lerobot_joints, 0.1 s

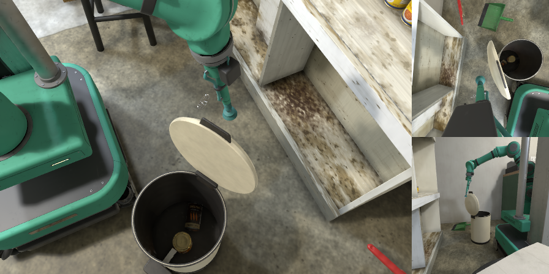R joints -64 9 19 84 -18 67 25, 321 528 565, 9 18 -98, 35 -93 -14, 40. Torso joints 64. Camera 613 336 1173, -39 18 -90, 41 91 0
{"j1.pos": -63.7, "j2.pos": 8.6, "j3.pos": 18.9, "j4.pos": 84.0, "j5.pos": -18.2, "j6.pos": 66.7, "j7.pos": 25.5, "grip.pos": 100, "t1.pos": 64.1}

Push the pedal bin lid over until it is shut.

{"j1.pos": -63.2, "j2.pos": 9.3, "j3.pos": 19.0, "j4.pos": 83.4, "j5.pos": -18.0, "j6.pos": 65.9, "j7.pos": 25.3, "grip.pos": 100, "t1.pos": 64.1}
